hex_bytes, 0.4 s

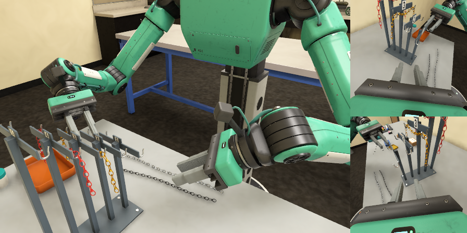R -231 347 536, 48 53 -70, -82 -1 -57, 30. L 6 342 384, -82 54 20, 25 1 97, 30. Base. Camera 1363, -1 49 87, 100 2 0

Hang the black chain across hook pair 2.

5F956A91F86C7B37BBB91575B4876D86A79F7B1B91800800800
